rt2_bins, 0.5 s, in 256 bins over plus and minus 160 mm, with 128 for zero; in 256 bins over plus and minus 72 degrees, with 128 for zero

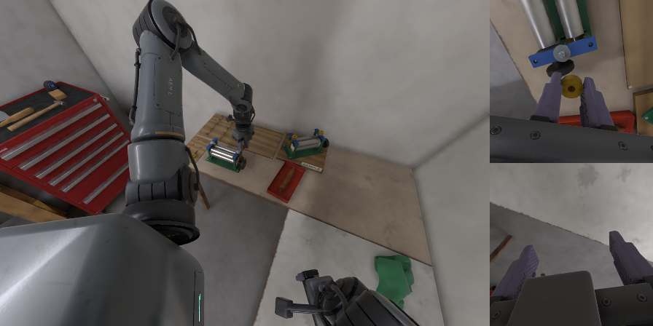R 319 24 243, 0 0 -100, 0 -100 0, 94. L 246 637 152, 0 0 -100, 87 50 0, 27. Base. Head 82 52. Camera 171 74 754, 9 61 -79, 99 -14 0

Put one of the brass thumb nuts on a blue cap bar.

0 128 128 128 128 128 128 0 107 138 116 128 128 161 255 128 128 128 128 128
